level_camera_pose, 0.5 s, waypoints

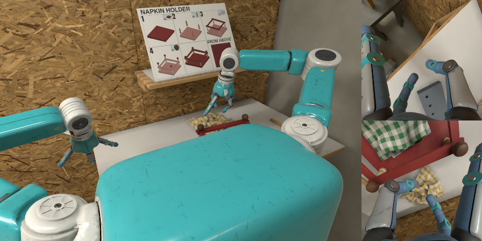R 148 417 848, -9 98 17, -66 -19 73, 27, tips 0 -20 123, 95 0 110, 0 20 123, -96 0 108. L -328 458 606, -18 91 37, -47 -41 78, 23, tips 0 18 123, 90 0 114, 0 -18 123, -92 0 112. Base. Camera 603, -2 49 87, 100 4 0
R537604462491598517434481573027t500500500i500500500m500500500r500500500 L418615402482591537453459578023t500500500i500500500m500500500r500500500 B500500500

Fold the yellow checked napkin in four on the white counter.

R535611470489597520464477591027i502500498m500501500 Li504500497r496500496
